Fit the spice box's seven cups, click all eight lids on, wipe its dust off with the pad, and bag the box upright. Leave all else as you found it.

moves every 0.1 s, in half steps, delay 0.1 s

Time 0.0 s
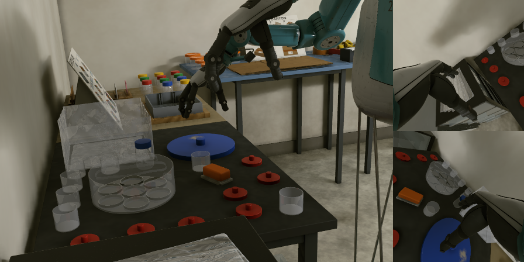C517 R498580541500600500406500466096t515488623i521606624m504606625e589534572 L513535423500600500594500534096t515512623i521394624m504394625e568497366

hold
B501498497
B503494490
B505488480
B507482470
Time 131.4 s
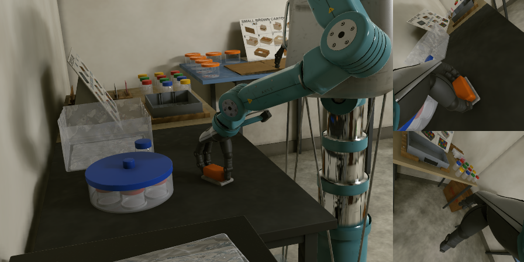C517 R590580692500600500418500557096t515488623i521606624m504606625e668534636 L502609503500600500562500422063t515493624i524415626m506416625e563528441

L500500500t500484499i500507500m500507499
Lt500495500i500502500m500503500
L500498500t500501500i500499500m500499500
Lt500501500i500499500m500499500
Lt500501500i500498500m500498500
L500496500t500502500i500497500m500498500
L500480500t500505500i500494500m500493500
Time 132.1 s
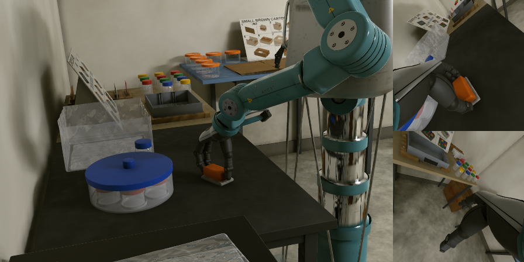C517 R590580692500600500418500557096t515488623i521606624m504606625e668534636 L502609503500600500562500422067t515496624i524413626m506414626e563528441

L497460498t500506500i500494500m500493500
L484440495500496500500t500503500i500495500
L468428493500490500500e503486492
L446430488500486500500
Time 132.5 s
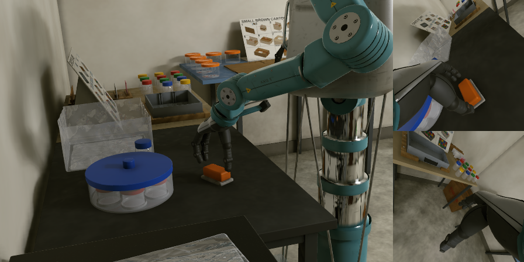C517 R590580692500600500418500557096t515488623i521606624m504606625e668534636 L500599502500600500564500423079t515501624i524407626m506407626e564524438

L427440483500484500500
L412450480500484500500
L406460479500484500500
L403466476500482500500
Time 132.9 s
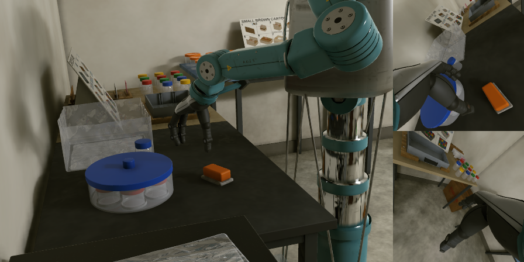C517 R590580692500600500418500557096t515488623i521606624m504606625e668534636 L484587499500600500572500431079t515501624i524406626m506407626e554524437

L403468476500482500500
L403472476500484500500
L405476478499484502500
L413490479499486502500
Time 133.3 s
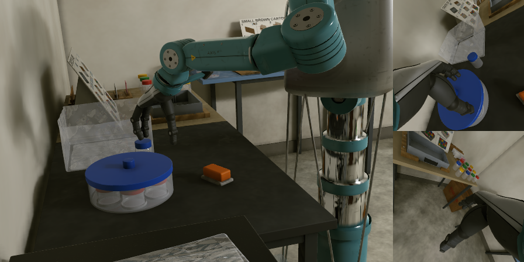C517 R590580692500600500418500557096t515488623i521606624m504606625e668534636 L466581494501600500580500439079t515501624i524406626m506407626e542523438

L429504484500488500500
L456518490500492500500
L482524495499496502500
L497518498499498502500
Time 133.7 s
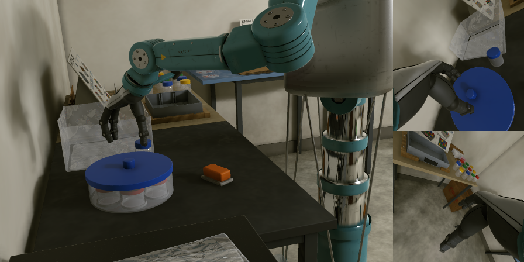C517 R590580692500600500418500557096t515488623i521606624m504606625e668534636 L451581491501600500585499447079t515500624i524406626m506406626e532523441

hold
L500502500
hold
L500506500t501497500i500502500m500502500
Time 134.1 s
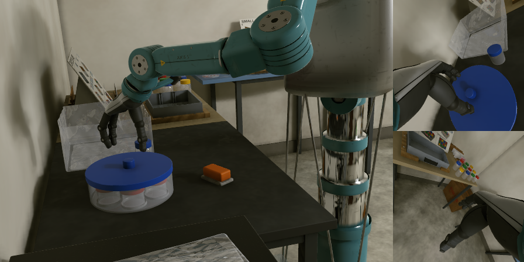C517 R590580692500600500418500557096t515488623i521606624m504606625e668534636 L450583491500600500585500447079t515500624i524406626m506406626e532524442

L502530501t501495500i500504500m500505500
L503556499t500495500
L501554498t500495500i500504500m500505500
L500538500t500495500i500504500m500505500
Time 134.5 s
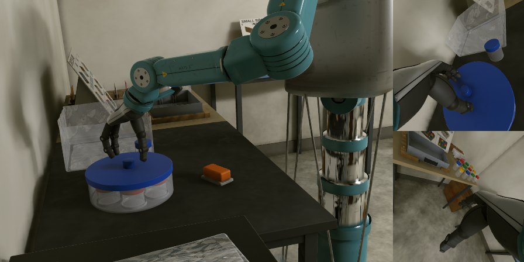C517 R590580692500600500418500557096t515488623i521606624m504606625e668534636 L450592491500600500585500447069t515495624i524410626m506411626e532528444

L500518500t500495500i500504500m500505500
Lt500495500i500504500m500505500
Lt500495500i500504500m500505500
Lt500496500i500504500m500505500
